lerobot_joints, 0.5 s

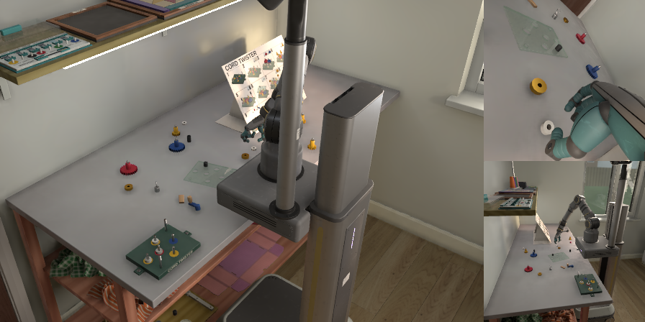R joints 72 43 18 111 -143 -43 46, 333 -226 35, 0 0 -100, 71 71 0, 18, tips 14 18 91, 14 61 92, 5 37 62. Torso joints 568. Base. Camera -664 1147 1110, 50 -65 -57, -79 -61 0
{"j1.pos": 72.2, "j2.pos": 43.3, "j3.pos": 17.7, "j4.pos": 110.8, "j5.pos": -143.1, "j6.pos": -42.7, "j7.pos": 45.8, "grip.pos": 23, "thumb_x.pos": 13.6, "thumb_y.pos": 17.7, "thumb_z.pos": 90.7, "index_x.pos": 13.9, "index_y.pos": 60.7, "index_z.pos": 91.6, "middle_x.pos": 5.4, "middle_y.pos": 36.6, "middle_z.pos": 62.4, "t1.pos": 568.0, "forward.pos": 0.0, "left.pos": 0.0, "turn_left.pos": 0.0}

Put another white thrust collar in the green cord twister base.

{"j1.pos": 71.1, "j2.pos": 49.1, "j3.pos": 16.6, "j4.pos": 108.1, "j5.pos": -142.5, "j6.pos": -40.2, "j7.pos": 44.1, "grip.pos": 23, "thumb_x.pos": 13.6, "thumb_y.pos": 17.4, "thumb_z.pos": 90.6, "index_x.pos": 13.9, "index_y.pos": 61.2, "index_z.pos": 91.6, "middle_x.pos": 5.3, "middle_y.pos": 36.6, "middle_z.pos": 62.3, "t1.pos": 568.0, "forward.pos": 0.0, "left.pos": 0.0, "turn_left.pos": 0.0}
